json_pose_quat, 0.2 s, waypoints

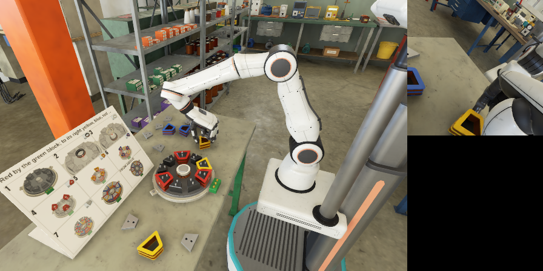R 489 9 33, 1 0 -100, -91 -42 -1, 27, tips 22 32 176, 22 99 178, 9 61 97, -13 57 87, -30 57 78. Base. Camera 166 790 660, 32 -75 -58, -92 -39 0
{"arm": {"position": [0.489, 0.009, 0.033], "rotation": [0.002, -0.842, 0.539, -0.002], "gripper": 0.027, "thumb": [0.022, 0.032, 0.176], "index": [0.022, 0.099, 0.178], "middle": [0.009, 0.061, 0.097], "ring": [-0.013, 0.057, 0.087], "little": [-0.030, 0.057, 0.078]}, "base": [0.000, 0.000, 0.000]}

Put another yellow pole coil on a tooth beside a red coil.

{"arm": {"position": [0.489, 0.010, 0.048], "rotation": [0.005, -0.843, 0.538, 0.000], "gripper": 0.013, "thumb": [0.024, 0.057, 0.170], "index": [0.025, 0.075, 0.171], "middle": [0.009, 0.061, 0.093], "ring": [-0.014, 0.058, 0.083], "little": [-0.030, 0.058, 0.075]}}
